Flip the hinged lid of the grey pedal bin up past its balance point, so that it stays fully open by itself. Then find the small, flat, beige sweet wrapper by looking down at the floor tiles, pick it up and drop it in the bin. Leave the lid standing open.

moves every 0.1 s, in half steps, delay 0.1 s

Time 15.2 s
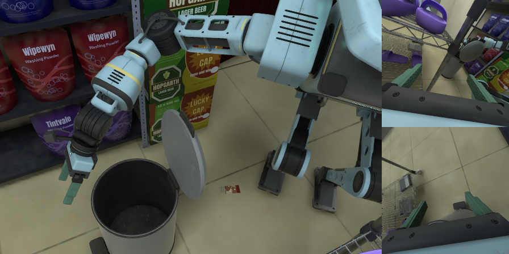C551 R428710357458577452461533586092e493639442 L631670316404527497491478597110e727687374

R454568581508516523500e537566515
R464568584511514521500e543572513
R478568587513512519500
R490566590515510519504
R508566591517508517500
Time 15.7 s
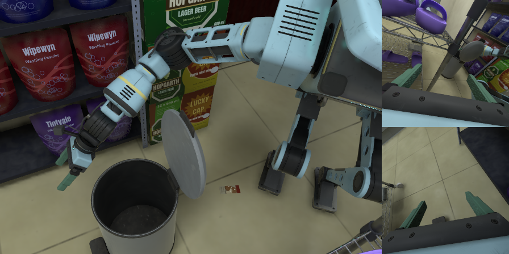C551 R417728379438571466468518593095e502655445 L631670316404527497491478597110e727687374

R524566586517504515500
R543562577517498513500
R559560570517494511500e576548531
R572552555515488509500e578540533
R583548546514484507500e578528537
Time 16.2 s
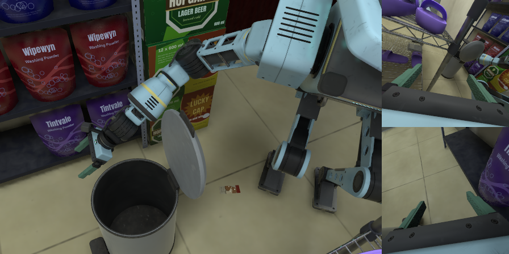C551 R426745402429567477468499595099e518668452 L631670316404527497491478597110e727687374

R594542534512480505500e578520539
R601538523510476503500
R605536515508474503500
R606532509506474500500
R608530503504472498500
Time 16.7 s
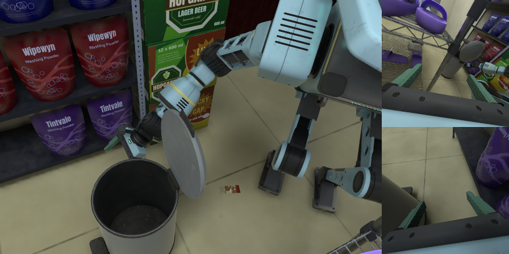C551 R451756410432567470450487586099e539673462 L631670316404527497491478597110e727687374

R610526499502472498500
R612524498502472498500
R615524496502470496500
R615522496500468496500
R613520494500468496500
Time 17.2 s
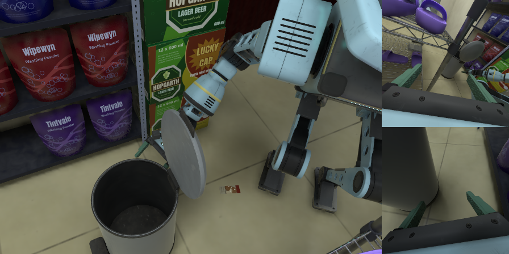C551 R482763411443569456429486569099e555671469 L631670316404527497491478597110e727687374

R613520494500470494500
R615520496500470494500
R614518498500468494500
R614518500502468494500
R616518502502468494500e517484511
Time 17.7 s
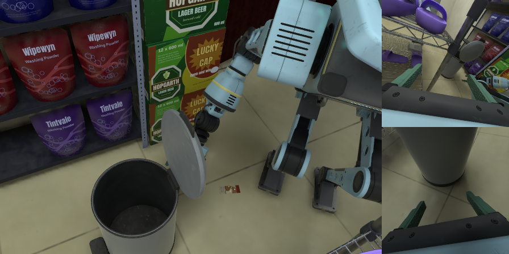C551 R513768409461572442412489546099e566667473 L631670316404527497491478597110e727687374

R616518504503470492500e513484511
R613520512505470490500
R613520518505470490500
R611520524507470492500
R608520527509470493500
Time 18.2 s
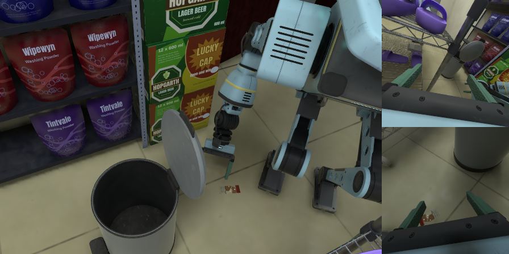C551 R544773412484576437402495518099e571663476 L631670316404527497491478597110e727687374

R590518526509476493500
R564514524507482492500
R533506514504490496500
R510502505
hold
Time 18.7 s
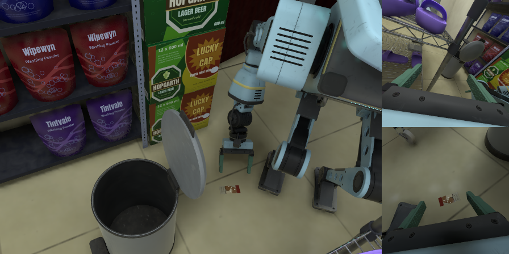C551 R564777418500580440400500499099e572662477 L631670316404527497491478597110e727687374

hold
hold
hold
R496500498500490500497
R494500494500480500492
R493500491500472500500
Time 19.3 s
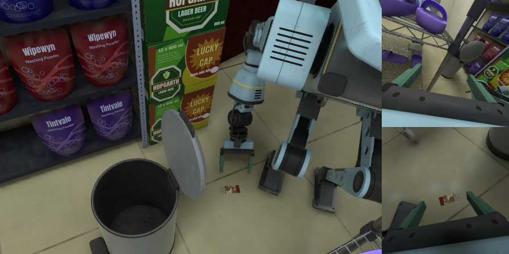C551 R564777418502580440400500496097e570662477 L631670316404527497491478597110e727687374

R493498491500466500495
R491498489500462500500
R491500489500462500495
R491500491500462498500
R491500491500462498494
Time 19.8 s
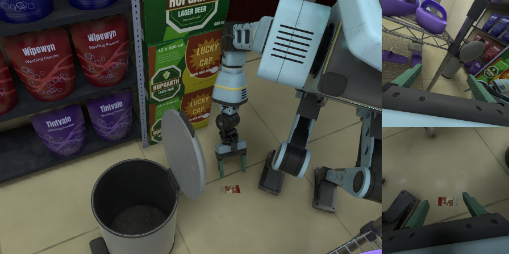C551 R562777415521580444406500465081e549662475 L631670316404527497491478597110e727687374

R489500491500462500500
R490500493500462500495
R490502493500462500500
R492506493500462500496
R492508495500462500500e434506443
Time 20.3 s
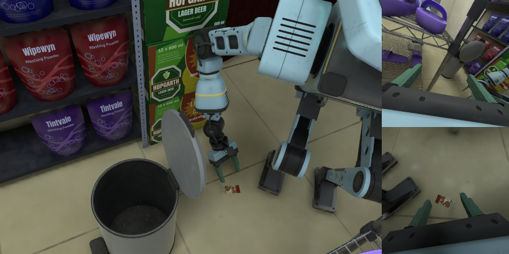C551 R559777413539580454424500435070e527662465 L631670316404527497491478597110e727687374

R492510495502462500496e440506442
R494514498502462500500e456510445
R498520500500462500500e469516448
R498528500500462500500
R504534500500462500500
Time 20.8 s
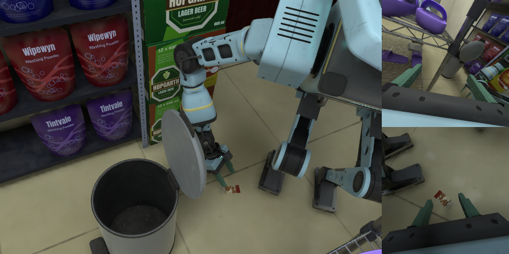C551 R558781412553580471452500412062e514665451 L631670316404527497491478597110e727687374

R510544505500462500500
R512552507500462500500
R512556507502466500500
R512556505502472500500
R510546503500482502500
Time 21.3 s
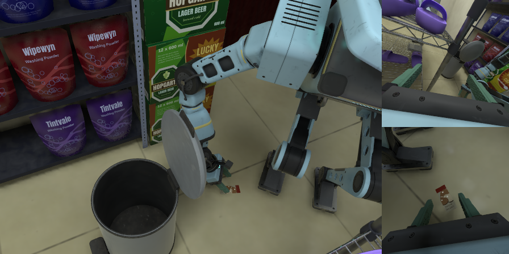C551 R560793413560580491485500401062e517676439 L631670316404527497491478597110e727687374

R508536501500490502500
R504530500
R502524500
R500514500
R500506500
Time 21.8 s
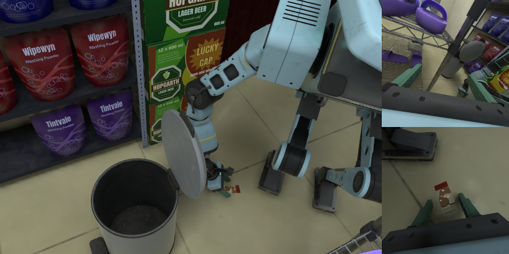C551 R562803413560580496494500400062e525684433 L631670316404527497491478597110e727687374

hold
hold
R500506500498500502460
R500506500498500502460
R500506496498500502460
R500506494498500500460
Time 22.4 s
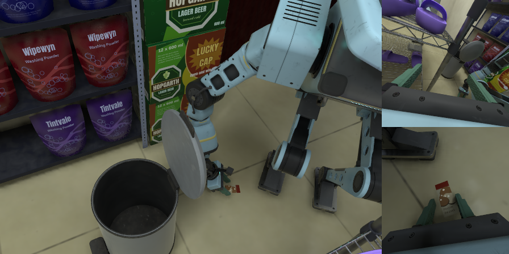C551 R562803414560580497494501400042e525684433 L631670316404527497491478597110e727687374

R502506494498502500490
R504506494498502502494
R506506496498500502495
R506506504500500500500
hold
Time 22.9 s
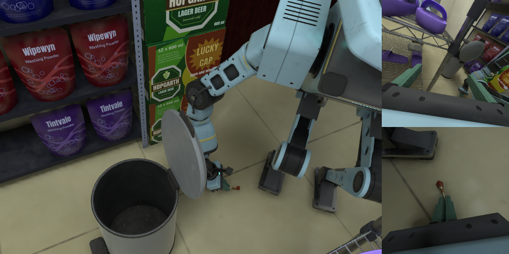C551 R561803414560580497494500400002e525684433 L631670316404527497491478597110e727687374

hold
R504494494
R504474494
R504450500
R500430502
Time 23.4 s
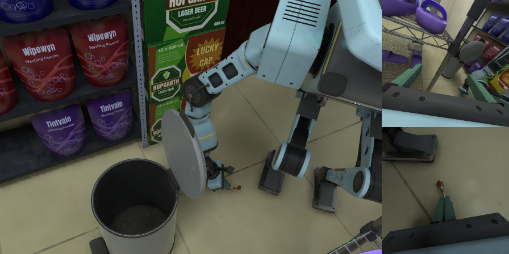C551 R562799413560580496494500400002e523682434 L631670316404527497491478597110e727687374

R502428502
R502440502
R502462500
hold
hold
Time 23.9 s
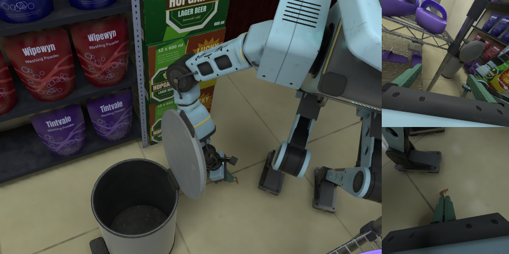C551 R562785413560580496494500400002e510670438 L631670316404527497491478597110e727687374

R500500500
R500500500
R486496503500500498500
R459488507500502494500
R433478513503502492500
R417472518503504488500
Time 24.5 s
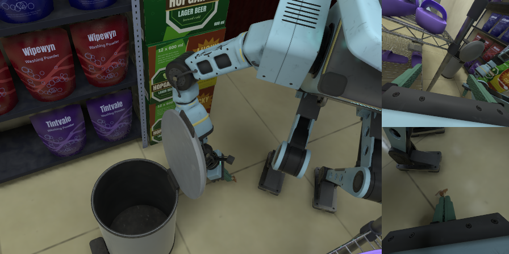C551 R558783414562579496493500400002e509668439 L631670316404527497491478597110e727687374

R407464518503506488500
R405458518505506488500
R407454514507506488500
R407450512507506488500
R409444510507506490500
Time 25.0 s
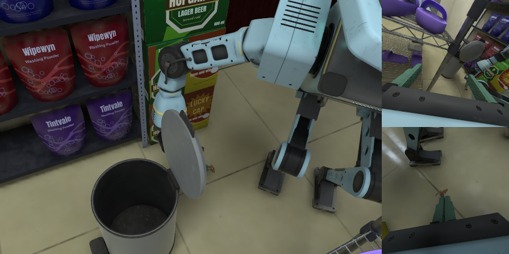C551 R534773418569572496488505401002e503659441 L631670316404527497491478597110e727687374

R413440506509508493500
R416436504511508493500
R418434500511510493500
R418432496510510495500
R420428495510510495500
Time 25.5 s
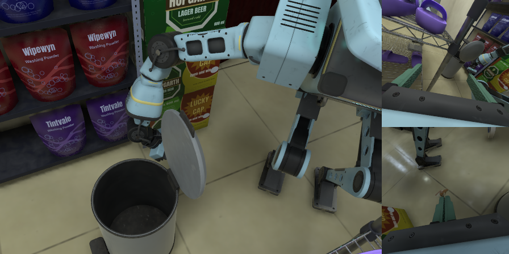C551 R510756420574567496482514403002e496649439 L631670316404527497491478597110e727687374

R424426493510512495500
R427424489510514497500
R427424485510512499500
R431422481508512499500
R433420477508516499500
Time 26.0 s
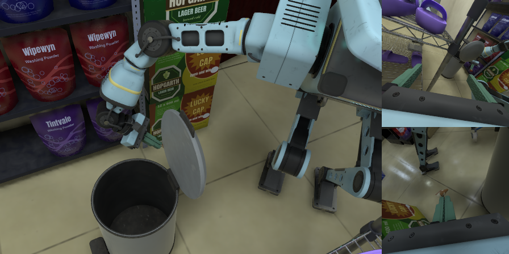C551 R489736417575565494472524407002e490638436 L631670316404527497491478597110e727687374

R436420472508518501500
R438420466508518501500
R442420462508518501500
R445420452506522502500
R448422442502526504500
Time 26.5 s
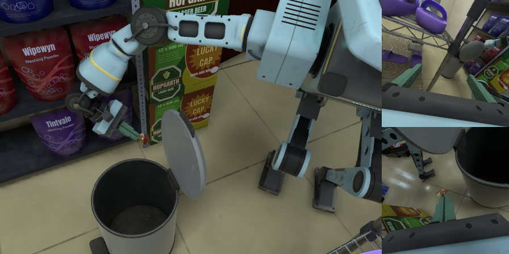C551 R472714409574566487457530415002e486626432 L631670316404527497491478597110e727687374

R456432433498530506500
R467444424493532508500
R481466419489534507500
R495488420487534507500e500462498 Le502500500
R507508424485532507500
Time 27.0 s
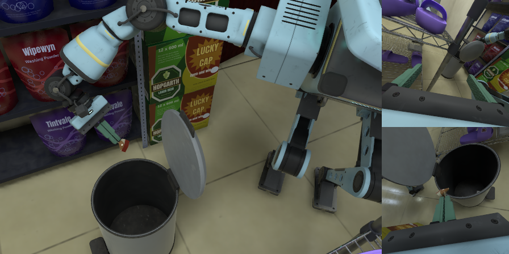C551 R461698390563569466434525429002e484613429 L631670316404527497491478597110e727687374

R517524427483532509500
R527540434483534509500
R534552440485534511500
R540560449489534511500
R543562457493532514500
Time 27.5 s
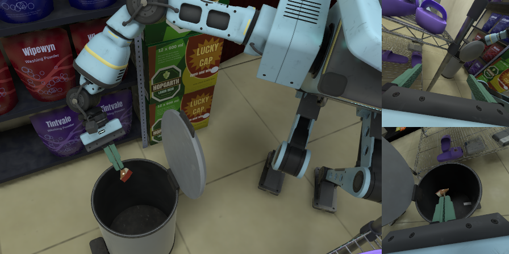C551 R467706370543567439414510450002e485609430 L631670316404527497491478597110e727687374

R538554471499530514500
R529538484503522510500
R517522493504514506500
R506510498
hold
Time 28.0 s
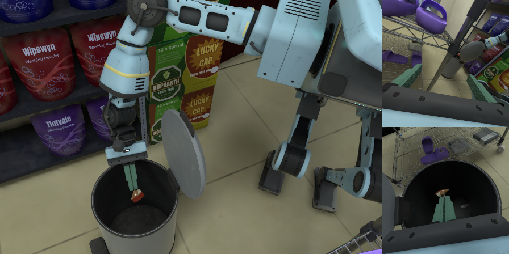C551 R475718363521569431404500471002e485611431 L631670316404527497491478597110e727687374

hold
R500500500500500500540
R500498500500500500540
R500498500500500500540
R500498500500500500540
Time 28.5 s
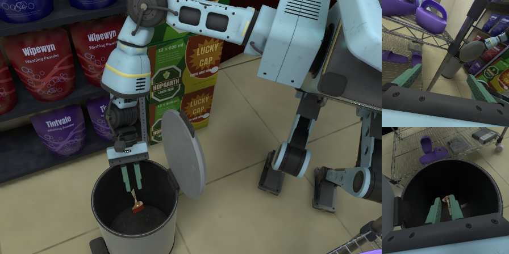C551 R476718363520569431404500472028e485611431 L631670316404527497491478597110e727687374

R500500500500500500534
hold
hold
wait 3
R500498500
hold
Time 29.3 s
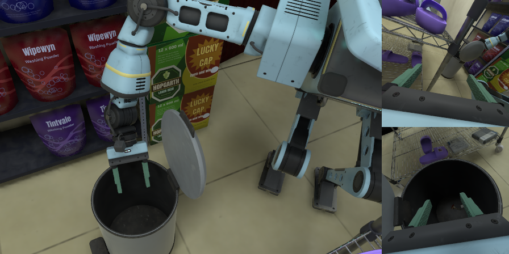C551 R476718363520570431404500472070e485611431 L631670316404527497491478597110e727687374

R500494498
R500472496
R496448494
R497430492
R497422490
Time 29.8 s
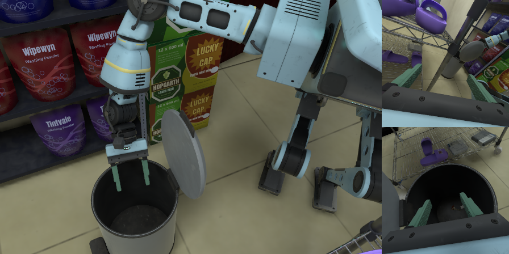C551 R475712363520570431404500472070e486606431 L631670316404527497491478597110e727687374

R497418490
R497420490
R497432490
R499448492
R500472496
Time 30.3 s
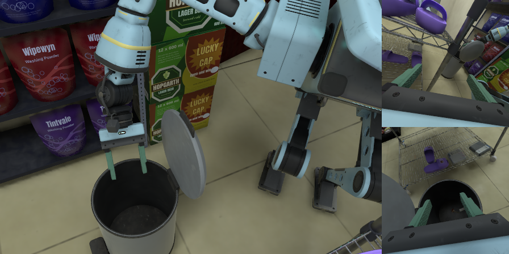C551 R474691360520570431404500472070e490587429 L631670316404527497491478597110e727687374

R500490500
hold
hold
hold
hold
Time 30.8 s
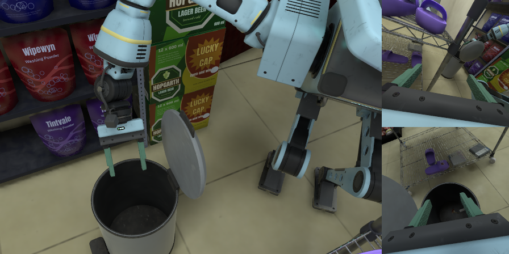C551 R474687359520569431404500472070e491584429 L631670316404527497491478597110e727687374

hold
hold
hold
hold
hold
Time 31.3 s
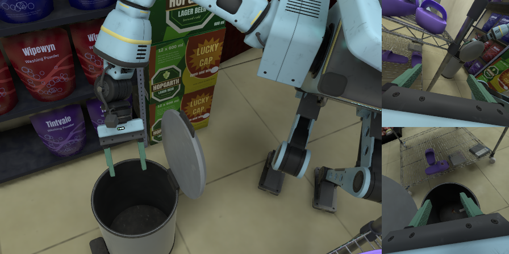C551 R474687359520569431404500472070e491584429 L631670316404527497491478597110e727687374

done
